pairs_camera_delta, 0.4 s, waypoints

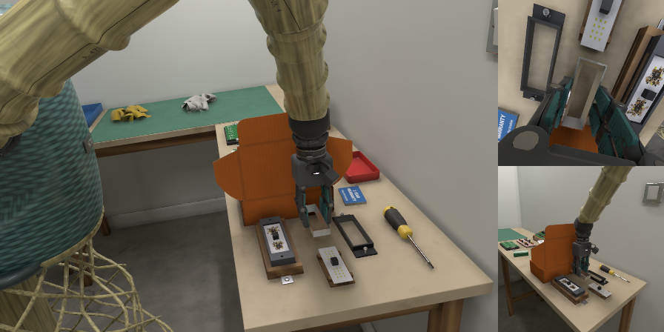R 150 109 889, 12 90 43, -98 16 -7, 38. Camera 549, -12 -90 -42

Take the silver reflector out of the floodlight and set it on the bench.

position x=+3 y=+27 z=+14 rotation rx=+0.0 ry=+0.1 rz=-0.1 grip=-3
